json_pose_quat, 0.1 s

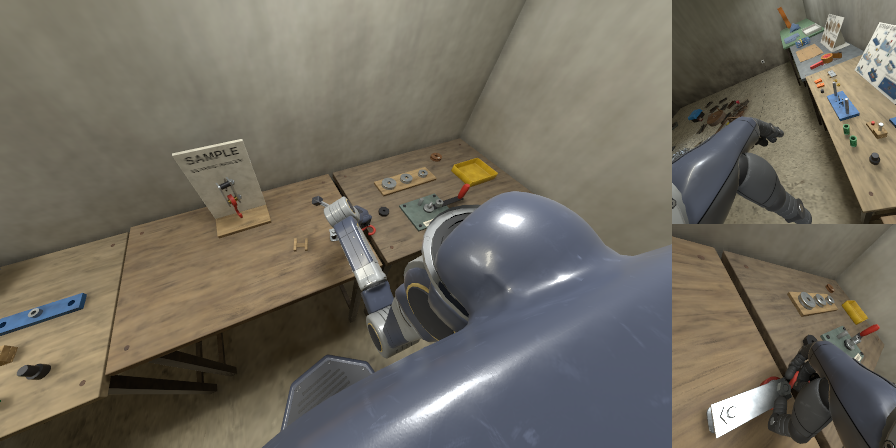R 445 -381 862, 0 0 -100, 33 -94 0, 14, tips 17 26 106, 17 68 107, 6 44 74, -10 40 66, -21 39 60. L 341 480 1231, 25 8 -97, -3 -100 -9, 96, tips 15 12 123, 21 -106 124, 4 -106 125, -13 -107 122, -28 -104 102. Base. Head -36 53. Camera 92 -43 1524, 49 -36 -80, -59 -81 0
{"right": {"position": [0.445, -0.381, 0.862], "rotation": [0.002, -0.986, -0.167, 0.001], "gripper": 0.014, "thumb": [0.017, 0.026, 0.106], "index": [0.017, 0.068, 0.107], "middle": [0.006, 0.044, 0.074], "ring": [-0.010, 0.040, 0.066], "little": [-0.021, 0.039, 0.060]}, "left": {"position": [0.341, 0.480, 1.231], "rotation": [0.042, -0.991, 0.018, -0.125], "gripper": 0.096, "thumb": [0.015, 0.012, 0.123], "index": [0.021, -0.106, 0.124], "middle": [0.004, -0.106, 0.125], "ring": [-0.013, -0.107, 0.122], "little": [-0.028, -0.104, 0.102]}, "base": [0.000, 0.000, 0.000], "head": [-0.635, 0.920]}

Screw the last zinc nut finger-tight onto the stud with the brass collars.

{"right": {"position": [0.445, -0.383, 0.862], "rotation": [0.000, -0.930, -0.368, 0.001], "gripper": 0.015, "index": [0.017, 0.067, 0.107], "little": [-0.021, 0.039, 0.059]}}
